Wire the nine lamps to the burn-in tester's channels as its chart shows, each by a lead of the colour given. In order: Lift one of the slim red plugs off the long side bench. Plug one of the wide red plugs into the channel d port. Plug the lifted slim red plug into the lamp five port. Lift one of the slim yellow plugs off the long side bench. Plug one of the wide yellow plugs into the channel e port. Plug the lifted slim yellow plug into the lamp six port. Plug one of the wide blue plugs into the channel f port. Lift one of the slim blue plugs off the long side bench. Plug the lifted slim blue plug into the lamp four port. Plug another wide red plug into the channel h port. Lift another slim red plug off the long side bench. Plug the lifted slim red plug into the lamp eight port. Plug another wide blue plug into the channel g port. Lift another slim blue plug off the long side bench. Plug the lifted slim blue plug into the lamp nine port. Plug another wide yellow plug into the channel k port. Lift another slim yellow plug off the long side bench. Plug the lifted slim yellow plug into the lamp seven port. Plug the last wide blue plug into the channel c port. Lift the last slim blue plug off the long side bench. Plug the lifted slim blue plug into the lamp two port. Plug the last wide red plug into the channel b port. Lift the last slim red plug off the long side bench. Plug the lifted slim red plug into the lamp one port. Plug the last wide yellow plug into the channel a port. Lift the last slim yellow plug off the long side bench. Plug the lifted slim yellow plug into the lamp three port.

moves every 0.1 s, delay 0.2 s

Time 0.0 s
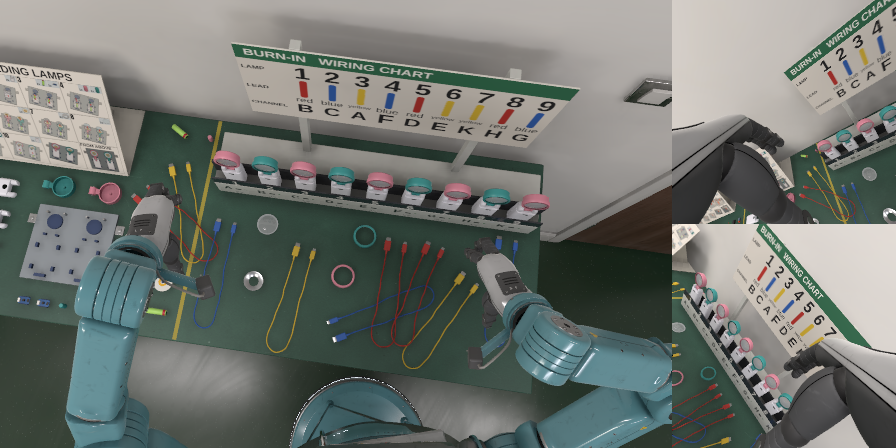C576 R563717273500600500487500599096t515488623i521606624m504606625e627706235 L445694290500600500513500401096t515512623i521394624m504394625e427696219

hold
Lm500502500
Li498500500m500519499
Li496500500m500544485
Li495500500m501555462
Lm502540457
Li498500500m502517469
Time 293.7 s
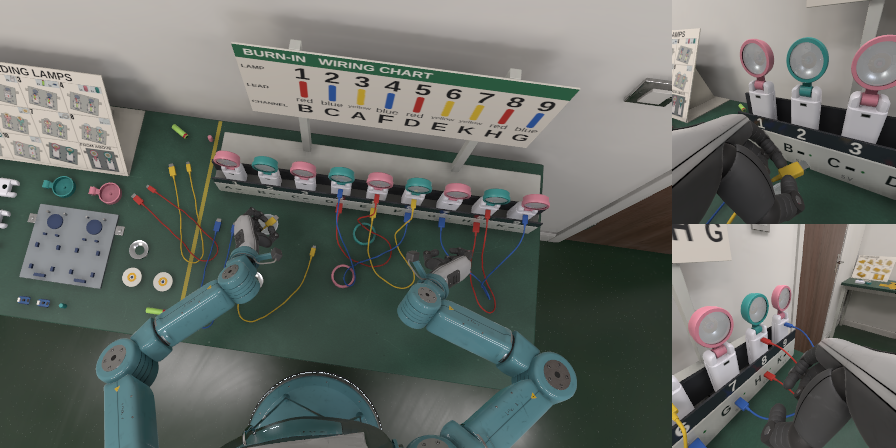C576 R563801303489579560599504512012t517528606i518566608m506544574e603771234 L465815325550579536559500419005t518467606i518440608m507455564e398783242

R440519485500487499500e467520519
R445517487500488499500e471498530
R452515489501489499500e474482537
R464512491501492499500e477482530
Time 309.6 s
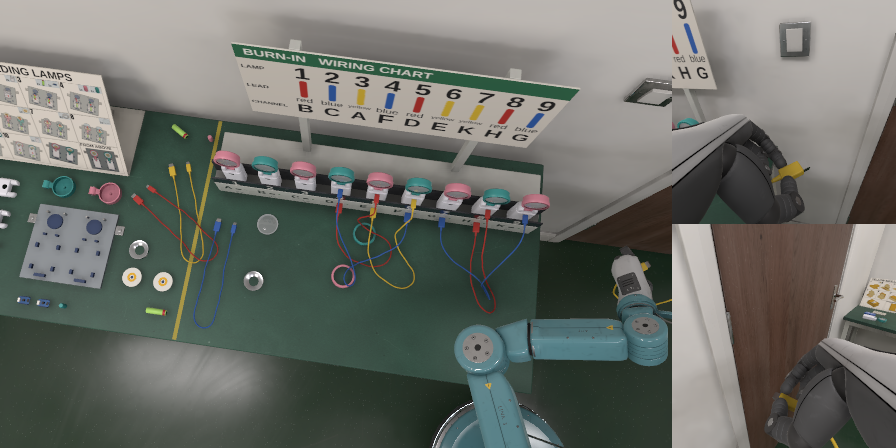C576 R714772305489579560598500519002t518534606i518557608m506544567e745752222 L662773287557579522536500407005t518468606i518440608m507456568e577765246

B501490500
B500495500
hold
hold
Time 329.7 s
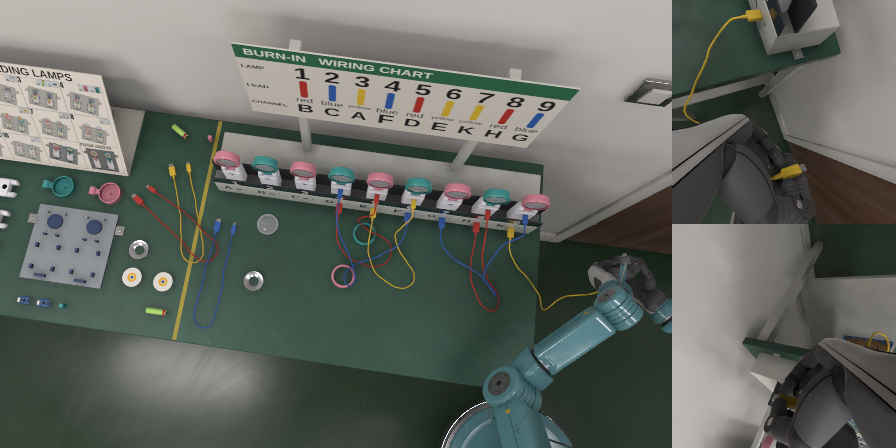C576 R672807301454461579461589522002t519534606i518557608m507544567e723808188 L674809297584534542546414478009t517470607i518436608m506457574e597797225

Ri500497499
Rt500503499i501496498 Li501506500
Rm500501499 L502501500i501506499
Rt500504499m500501498 Lt500502500i500502499
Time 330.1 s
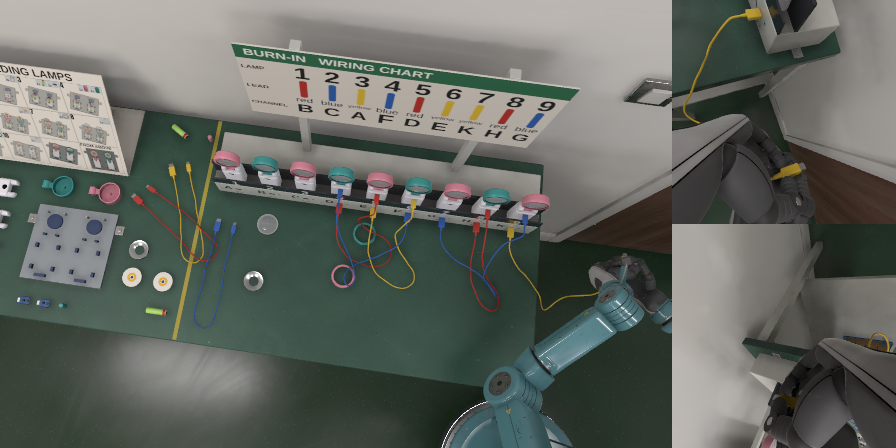C576 R672807301454461579461590522001t519534606i518557608m507543567e723808188 L675809297584534542546414478004t517467607i518440609m506457574e598797225

Rm500501498 Lt501498498i501504497m500500499
Ri500495498m500501498 Lt501494497i501507496m500500497
Rt499504498 Lt501491496i502509495
Lm500500497
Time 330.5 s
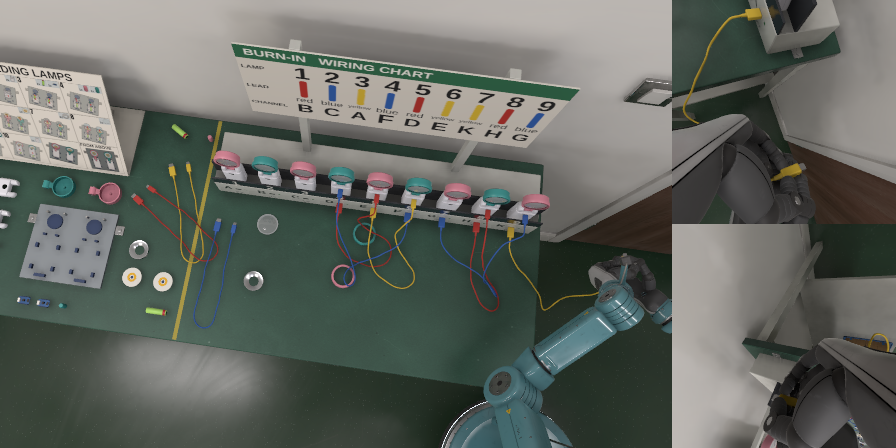C576 R672807301453461579461590522002t519534607i519557608m507544565e723808188 L675809297584535542546414478002t517467606i519443608m506457574e598797225

Lm500500497
Lm500500497
Lm500500497
Rt500503498i501497498m500500499
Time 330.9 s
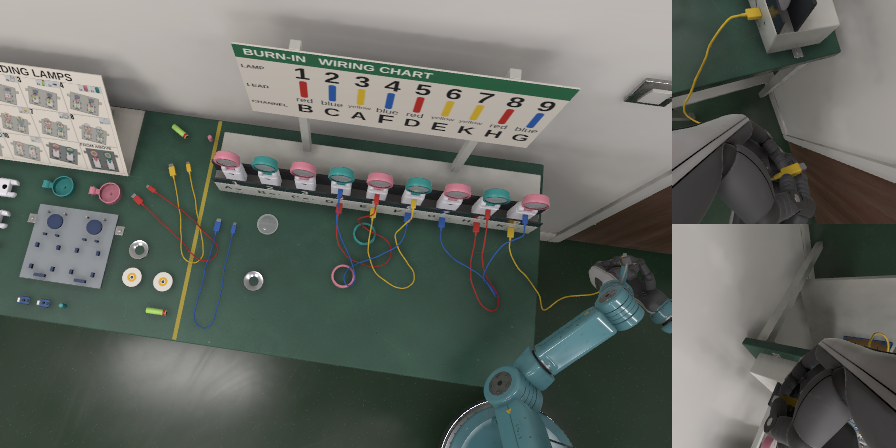C576 R672807301454461579461590522002t519534607i519556608m506545564e723808188 L675809297584535542546414478001t518466606i520444608m506456569e598797225

Rt500501499i500499499 Lm500500497
Rt500499500i500501500m500500501
Rt500498500m500500501 Lm500500497
Rt500497500i500502500
Rt500497501i500503500
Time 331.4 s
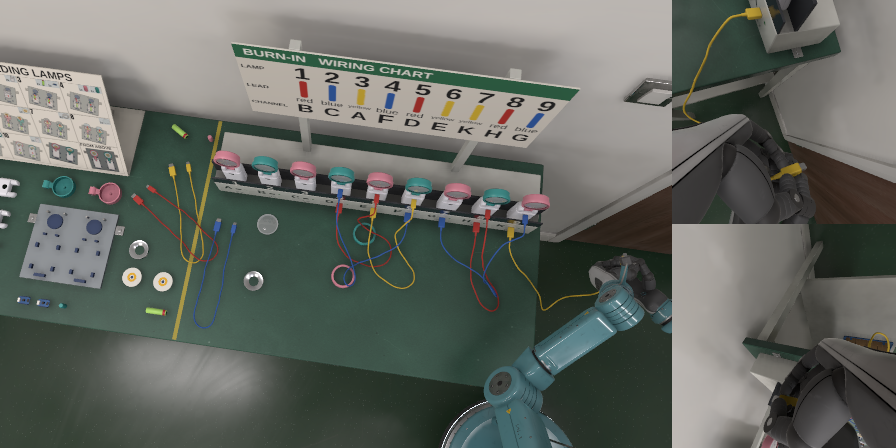C576 R672807301454461579461589522003t519533607i519557608m507545563e723808188 L675809297584535542546414478001t518466606i520443608m506456566e598797225

Rt499494502i499508500m500500501 Lm500499499
Rt498493500i498510500m500499505
Ri498509500m500500506
Rt498496499i499505500m500499509
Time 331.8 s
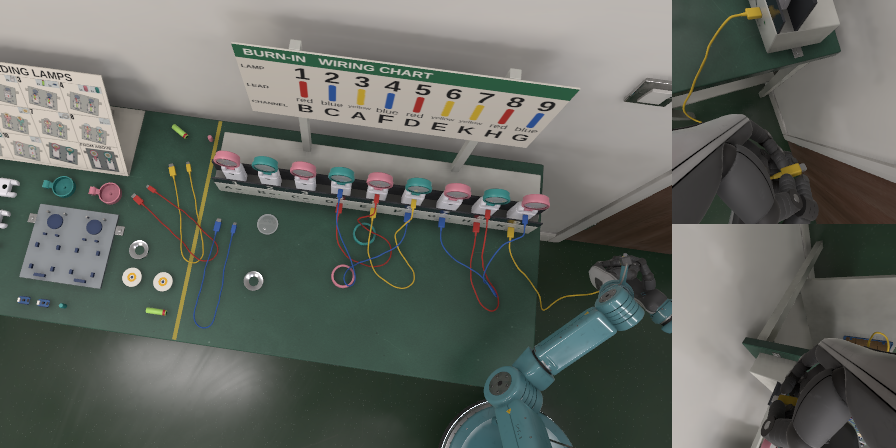C576 R672807301454461579461589522011t519528608i518562607m506545565e723808188 L675809297584535542546414478001t517465606i520443608m506456563e598797225

Rt498499499i500499500m500499509
Rm499500508 Lt501495498i500507497m500499499
Li500508496
Rt499501499 Lt502494497
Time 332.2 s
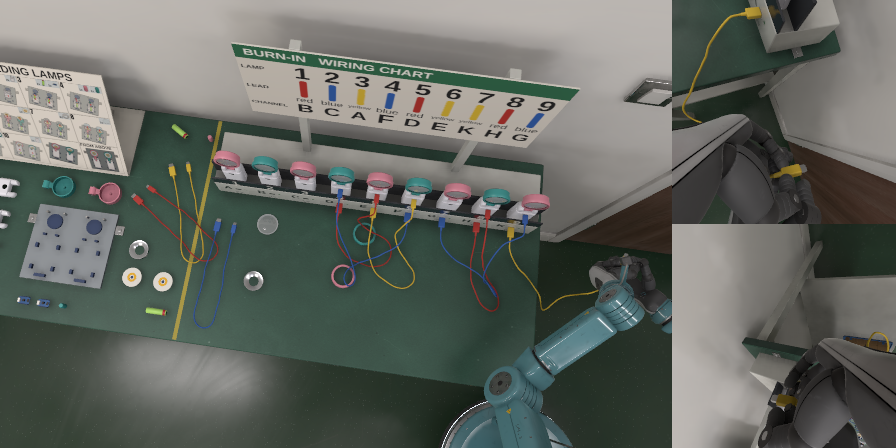C576 R672807301454461579461590522017t517524606i517568608m507543573e723808188 L675809297584534542546414478001t517465606i520443608m506455563e598797225

Rt499502499 L501501499500500500500t502493497i502509495
hold
Rt499502499 L500500499
R501500498t499502500m500500501 L494496501500499502500
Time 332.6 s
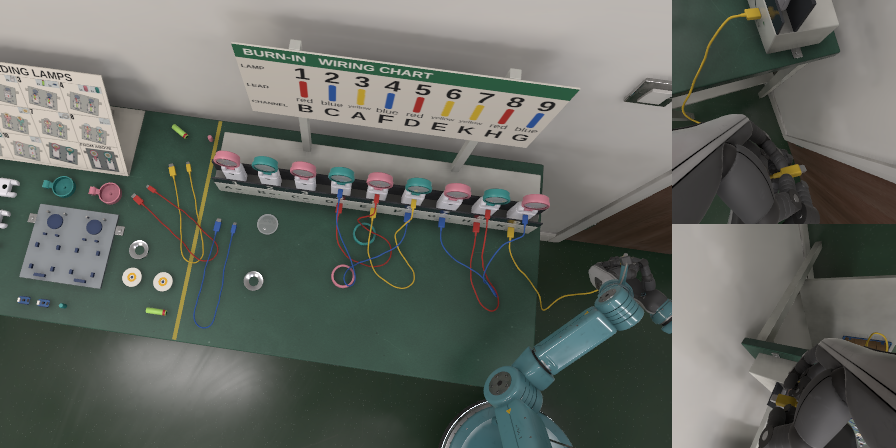C576 R672807301453461579461590521016t517525606i517567608m506543577e723808188 L675809297584534542546414477001t517465606i519444608m506454562e598797225

R503503494t499502500 L485492502500499504500
R507506488m501500499 L470484505501498508500t501494497i500508495e483492510
R510508483t501502501m500500498 L457478507501497512500t500497499i499506497e477488513
R510508484t501501501m500500498 L449475508502496514500i500505497e475485513
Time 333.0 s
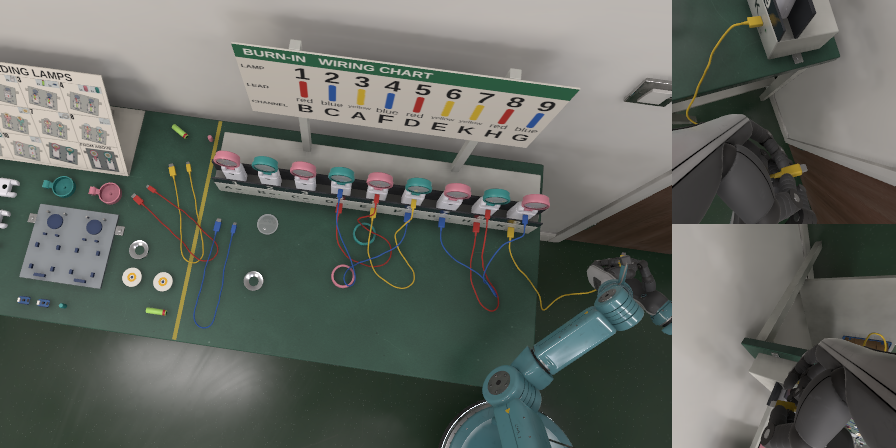C576 R673808299454461579461589522013t516527606i517567608m506543577e724810185 L670807298582538542550416478001t518465606i520444608m506454562e594796227

R507506488m500500498 L444475508502496515500t500496498i501506497e473484512
R504504494 L441479509502496516500t501495497e471484510
L440485510501496516500t501494497i502508496e469485507
L439491510501496517500t501493497i502508495e468486504
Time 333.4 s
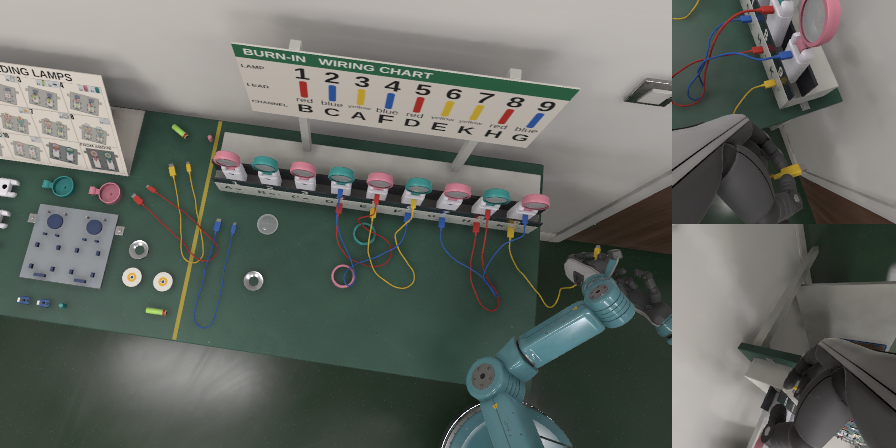C576 R677811293454461579461590522012t517528607i517566608m506544575e727811180 L648797301570552548567429479002t517466606i518444608m506454562e583789232

L438493510502496517500t500494498i501508496e467487500
L438495510502496517500t500497499i500505497e467487497
L438496509502496517500m500500501e468487495
L439501509502495517500e469489493
